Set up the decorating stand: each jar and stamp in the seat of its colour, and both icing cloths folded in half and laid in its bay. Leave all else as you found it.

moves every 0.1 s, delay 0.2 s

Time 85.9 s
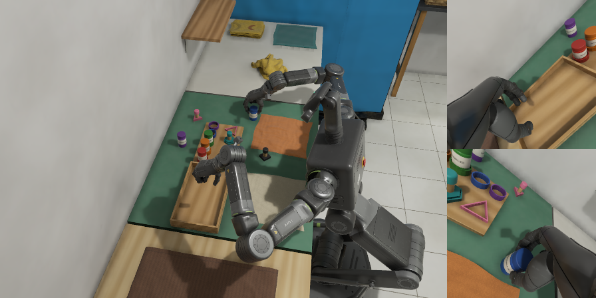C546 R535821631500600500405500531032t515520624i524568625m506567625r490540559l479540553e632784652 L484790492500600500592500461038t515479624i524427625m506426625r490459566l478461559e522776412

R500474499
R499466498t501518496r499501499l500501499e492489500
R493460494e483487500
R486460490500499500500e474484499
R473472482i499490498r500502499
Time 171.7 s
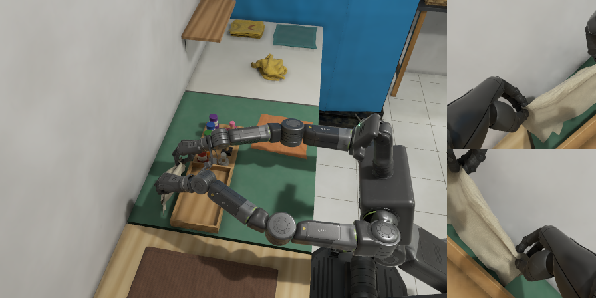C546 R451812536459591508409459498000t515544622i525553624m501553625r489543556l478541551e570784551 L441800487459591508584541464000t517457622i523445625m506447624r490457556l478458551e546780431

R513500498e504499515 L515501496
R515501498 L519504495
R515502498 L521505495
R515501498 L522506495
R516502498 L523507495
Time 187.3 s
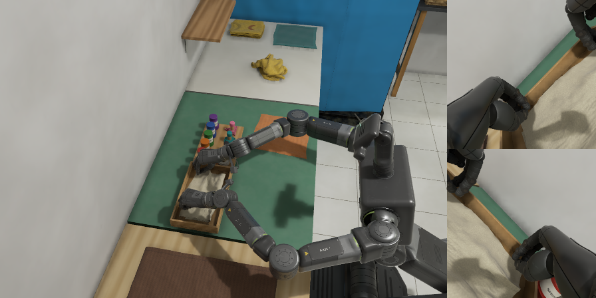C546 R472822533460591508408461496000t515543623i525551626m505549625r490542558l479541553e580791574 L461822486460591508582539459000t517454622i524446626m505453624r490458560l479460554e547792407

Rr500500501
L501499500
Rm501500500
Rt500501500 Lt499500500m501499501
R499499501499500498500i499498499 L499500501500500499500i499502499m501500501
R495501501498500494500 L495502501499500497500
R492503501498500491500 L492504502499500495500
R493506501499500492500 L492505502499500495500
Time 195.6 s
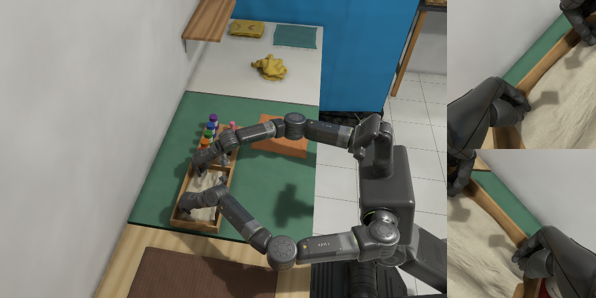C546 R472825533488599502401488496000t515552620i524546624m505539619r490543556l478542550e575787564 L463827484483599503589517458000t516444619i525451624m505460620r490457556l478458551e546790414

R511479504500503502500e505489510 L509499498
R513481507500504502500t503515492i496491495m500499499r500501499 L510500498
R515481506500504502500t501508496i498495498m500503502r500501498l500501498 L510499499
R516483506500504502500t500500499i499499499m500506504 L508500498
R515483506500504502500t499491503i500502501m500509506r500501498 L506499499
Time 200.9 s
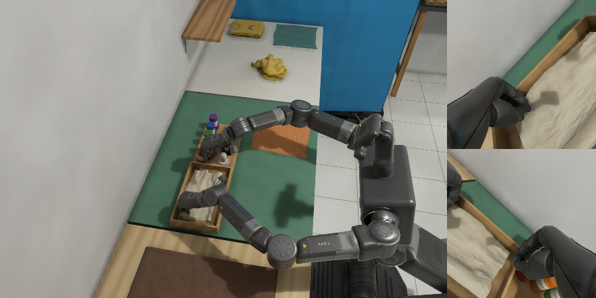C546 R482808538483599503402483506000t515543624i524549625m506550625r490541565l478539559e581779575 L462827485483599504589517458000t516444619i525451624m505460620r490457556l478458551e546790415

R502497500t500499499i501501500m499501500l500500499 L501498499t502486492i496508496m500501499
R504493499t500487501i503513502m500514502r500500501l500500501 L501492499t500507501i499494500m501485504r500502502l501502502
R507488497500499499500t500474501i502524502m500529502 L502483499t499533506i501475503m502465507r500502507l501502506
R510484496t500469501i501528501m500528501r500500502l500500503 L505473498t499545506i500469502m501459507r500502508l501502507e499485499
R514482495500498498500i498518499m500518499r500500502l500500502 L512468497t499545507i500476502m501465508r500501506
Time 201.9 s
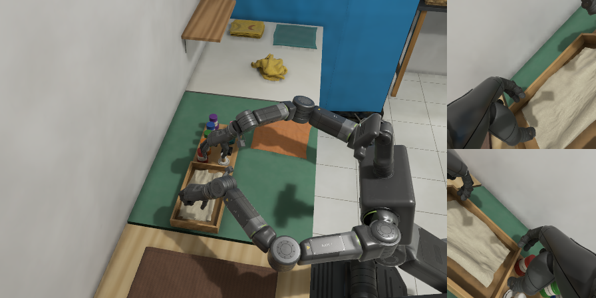C546 R489800535486599502401486503059t515509624i524583625m506583625r490540566l479539559e583775577 L469813483484599503590516459058t515490625i524417626m507417625r490460566l479461559e546783409

R526495492500499497500 L536477492500499497500e505487483
R526495492 L536477492500498497500
R525496493500499498500 L534478491499498497500
R522497493 L531480492
R518497494499499498500 L525484494499499498500
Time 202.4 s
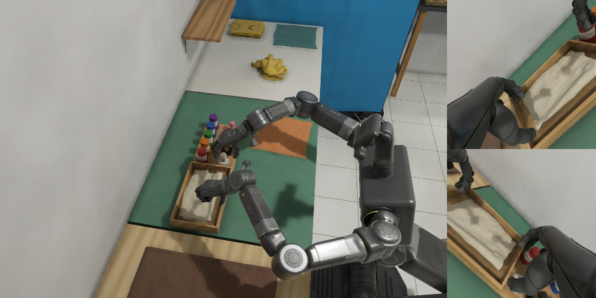C546 R502796531490599502401490501060t515509624i524584625m506584625r490540566l478539560e587772582 L488801478489599502591511461060t515491624i523415626m507416625r490460566l479461560e549777399

R514497495 L519488495
R510498497 L512492498500500498500
hold
hold
R501499500
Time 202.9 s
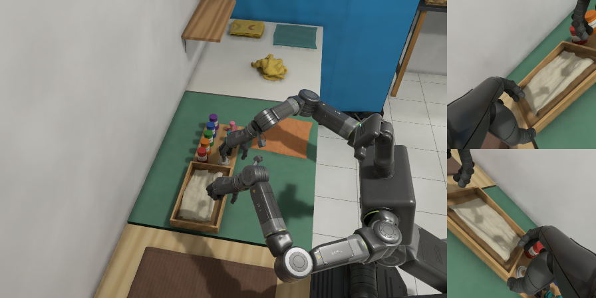C546 R509796528492600501400492500060t515509624i524584625m506584625r490540566l478539560e589772584 L498795476492600502592508462060t515491624i523415626m507416625r490460566l479461560e551774395

L501499499
hold
hold
B500498500
B500492500
L501499501 B500483500
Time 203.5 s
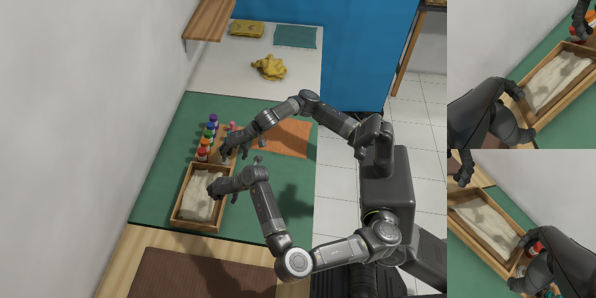C546 R509796528492600501400492500060t515509624i524584625m506584625r490540566l478539560e589772585 L498795476492600501592508462060t515491624i523415626m507416625r490460566l479461560e551774395

B500472500
B500462500
B500453500
R501499501500499500500 B499445499
B499439499
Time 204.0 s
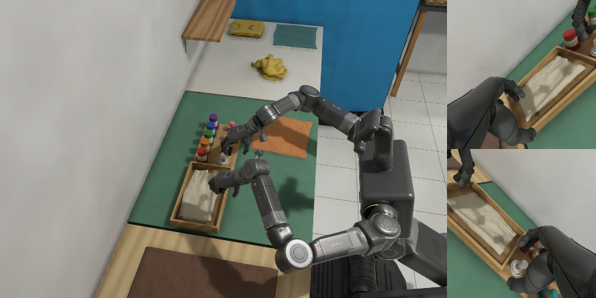C546 R511796538492600501400492500060t515509624i524584625m506584625r490540566l478539560e591772595 L500795485492600502592508462060t515491624i523415626m507416625r490460566l479461560e553774405

B500435500
B500430500
B500427500
B499427499
B500429499
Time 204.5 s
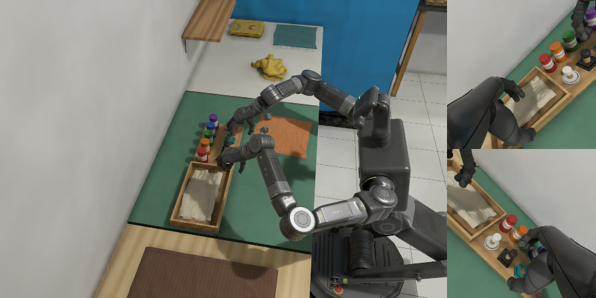C546 R518796569492600502400492499060t515509624i524584625m506584625r490540566l479539560e598772625 L506795516492600502592508462060t515491624i523415626m507416625r490460566l479461560e559774436

R502498499 B500431499
B500434500
B499439500
B499445500
B500453500
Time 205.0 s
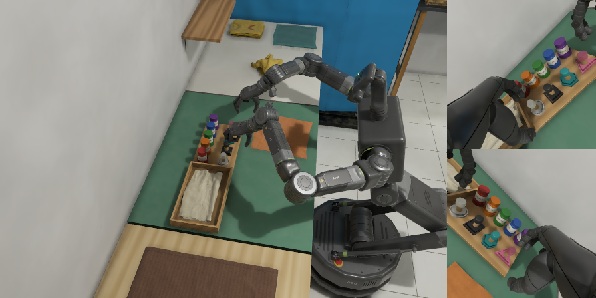C546 R526796605492600501400492500060t515509624i524584625m506584625r490540566l478539560e606772661 L514795553492600501592508462060t515491624i523415626m507416625r490460566l479461560e567774472

B500462500
B500470500
B500480500
B500491500
hold
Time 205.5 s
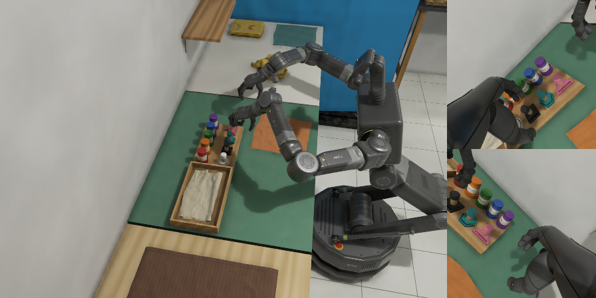C546 R531796628492600501400492500060t515509624i524584625m506584625r490540566l478539560e611772683 L519795575492600501592508462060t515491624i523415626m507416625r490460566l479461560e572774494

hold
hold
hold
hold
hold
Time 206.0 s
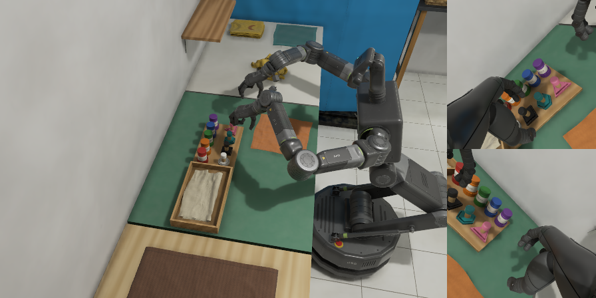C546 R532796629492600502400492500060t515509624i524584625m506584625r490540566l478539560e611772686 L520795577492600502592508462060t515491624i523415626m507416625r490460566l479461560e573774496

hold
hold
R507499500500501500500t500497500i500504500m500504500 L507500499t500504500i500496500m500496500
R514500500499502499500t500491500i500509500m500510500 L514501499500499499500t500509500i500491500m500490500
R523501499499504499500t500488500i500511500m500512500 L522502499501498498500t500512500i500489500m500488500
R529502498498506498500t500491500i500508500 L529502499501498497500
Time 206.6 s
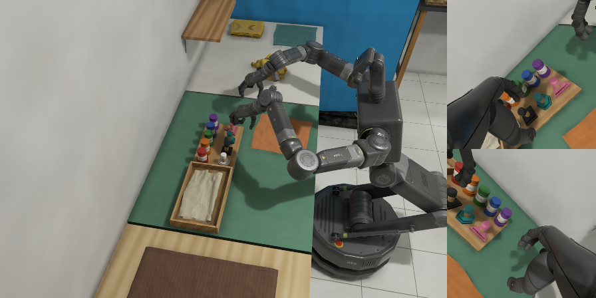C546 R532796630492600501400492500061t515508624i524585625m506585625r490540566l478539560e612772686 L520795577492600501592508462062t515492624i523415626m507415625r490460566l479461560e573774496

R536504498498507498500 L534504498501498497500
R539504498497507497500 L537504498501497497500t500501500
R540504499497507497500e512500512 L537505498502497496500
R539504499498508497500e511497510 L537506498502498496500
R537506498498507498500 L534509497501498497500
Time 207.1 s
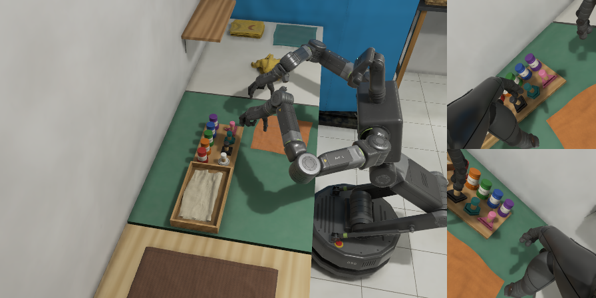C546 R547797629495600499401495510085t515497624i524597625m506597625r490540566l478539560e616773691 L534797576496600503594505465085t515504624i523404626m507403625r490460566l479461560e574775492

R534509497498506498500 L531511497500498498500
R531514497498504498500 L527516497500498498500e502504494
R527517497499503498500 L524518497
R522521496 L520520497
R518521496500501499500 L517520497500500499500
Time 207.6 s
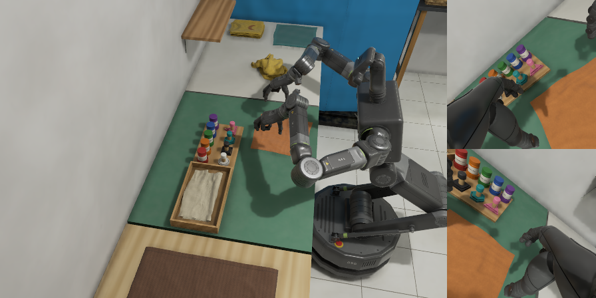C546 R564802628497600495402498521085t515497624i524597625m506597625r490540566l478539560e621773695 L550803575500600505595502469085t515503624i523404626m507403625r490460566l479461560e575777489

R514522497 L513521497
R512522497e502508502 L511521497
R510521497 L509520497
R509520497 L508520498
R507519498 L507518499
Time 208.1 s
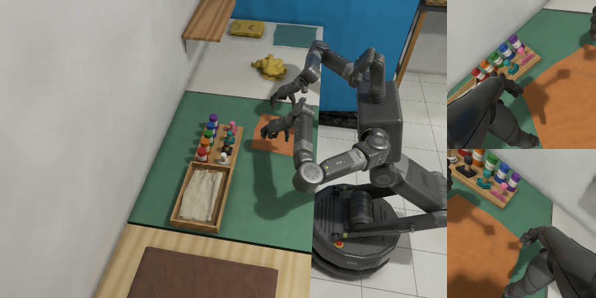C546 R572812626499600495403500522085t515497624i524597625m506597625r490540566l478539560e622778697 L557812574501600505595500469085t515503624i523404626m507403625r490460566l479461560e576781486

R505518499 L505517499
R503516499 L503515499
R502515499 L502515499
R502513499 L501513500
R501512500 L501511500
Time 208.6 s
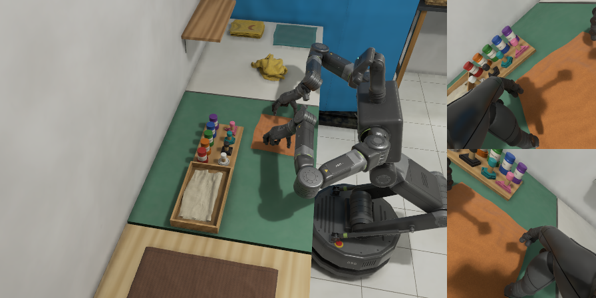C546 R575822625499600495403500522085t515497624i524597625m506597625r490540566l478539560e623783698 L560822573501600505595500469085t515503624i523404626m507403625r490460566l479461560e577787485

R501510500 L501509500
R500508500 L501508500
R501506500 L501507499e501501498
R501505500 L501505499
hold
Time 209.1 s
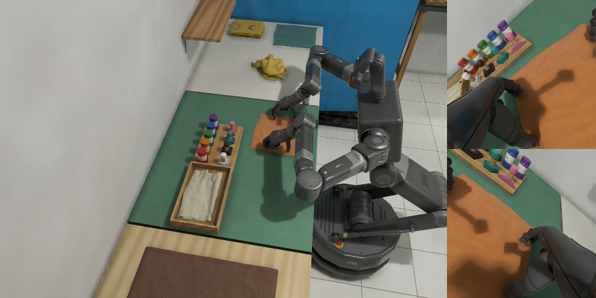C546 R575828625499600495403500522085t515497624i524597625m506597625r490540566l478539560e623786698 L560828573501600505595500469085t515503624i523404626m507403625r490460566l479461560e578790484

Lm499500500
Lm499500500
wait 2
R499500500t500505500i500495500m500494500 L499500500t500495500i500504500m499505500
R497500501 L498500501
R497500501t500505500i500495500 L497500501t500495500i500504500m500505500
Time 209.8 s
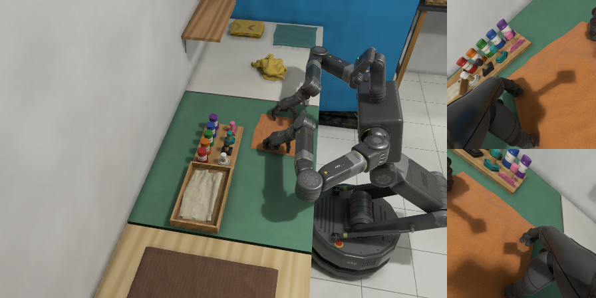C546 R575830625498600495403499522085t515497624i524596625m506597625r490540566l478539560e623787698 L560830573501600505595501469085t515503624i523404626m507403625r490460566l479461560e578790484

R498500501t500512501i500494501m500493501r500500499l500500499 L497500501t500494500
R499500500t501524500i499488501m500488500r500500497l501500497 Lt500481500i500508500m500510500r500500497l500500498
Rt501524499i499488500m500487500 Lt501472498i499513500m499514499l501500497
Rt501514499i500494500m500491500r500500497l501501497 Lt501480499i500510500m499511500r500500497
Rt501509498i500494499m500493499r500500497l501500498 Lt501488499i500507500m500508500r500500497l501499497
